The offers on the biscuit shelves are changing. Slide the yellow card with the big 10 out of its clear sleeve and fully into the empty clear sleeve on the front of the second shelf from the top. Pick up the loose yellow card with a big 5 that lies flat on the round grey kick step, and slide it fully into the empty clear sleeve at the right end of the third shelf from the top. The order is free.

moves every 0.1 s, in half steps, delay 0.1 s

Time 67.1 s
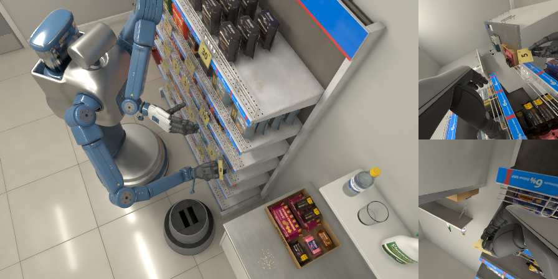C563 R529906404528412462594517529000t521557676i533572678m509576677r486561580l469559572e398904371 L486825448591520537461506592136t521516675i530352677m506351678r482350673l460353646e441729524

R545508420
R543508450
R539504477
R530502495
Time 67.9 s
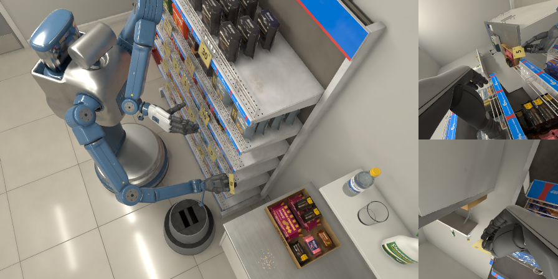C563 R544909385528412461594517529000t521557676i533572678m509576677r486561580l469559572e406901373 L486825448591520537461506592136t521516675i530352677m506351678r482350673l460353646e441729524

hold
hold
Rt503516495m499493497
hold
R500498504
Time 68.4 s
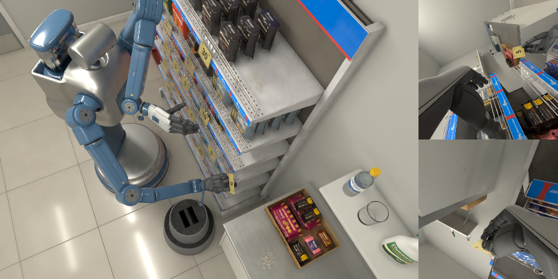C563 R544909385529412461594517530000t521557676i533572678m509576677r486561580l469559572e406901373 L486825448591520537461506592136t521516675i530352677m506351678r482350673l460353646e441729524

hold
hold
hold
R497498510499500502500
R495498518498500504500
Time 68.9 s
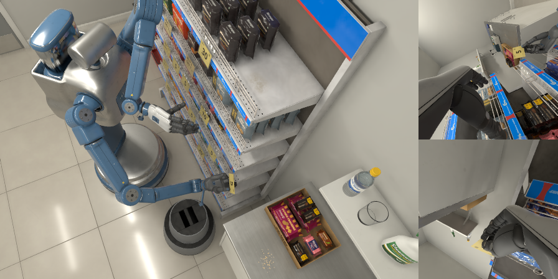C563 R544909386529412461594518530000t521557676i533573678m508576677r486561580l469559572e406901373 L486825448591520537461506592136t521516675i530352677m506351678r482350673l460353646e441729524

R494498521496498504500
R496498521496498504500
R499498515
R504500511
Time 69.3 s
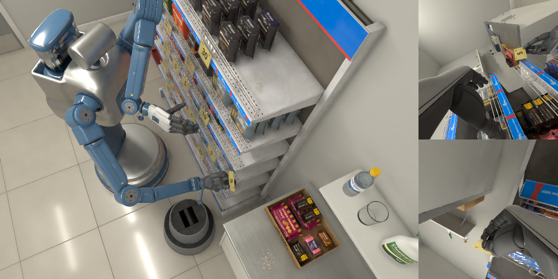C563 R544909390532413463593521530000t521557676i533573678m508576677r486561580l469559572e405901372 L486825448591520537461506592136t521516675i530352677m506351678r482350673l460353646e441729524

R504500509
R504498509
hold
hold
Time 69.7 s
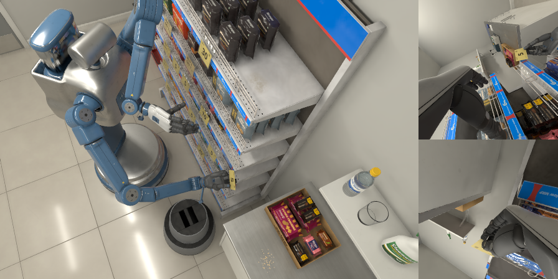C563 R545910391532412464593521530000t521557676i533573678m508576677r486561580l469559572e406902373 L486825448591520537461506592136t521516675i530352677m506351678r482350673l460353646e441729524

hold
R500498504499498502500
R502498505498498504500
R503498504496498504500
R503498504
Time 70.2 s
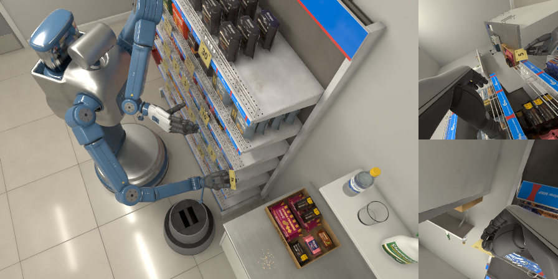C563 R545910391533413464592523531000t521557676i533573678m508576677r486561580l469559572e405901373 L486825448591520537461506592136t521516675i530352677m506351678r482350673l460353646e441729524

hold
R498498504499500502500
hold
hold
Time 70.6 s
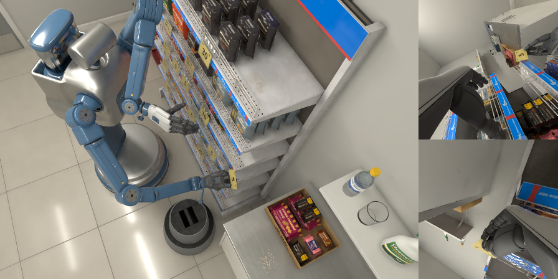C563 R546910392535413466592525531000t521557676i533573678m508576677r486561580l469559572e405901372 L486825448591520537461506592136t521516675i530352677m506351678r482350673l460353646e441729524

R501496498502502496500
R504496493504502493500
R505496491
R505496489
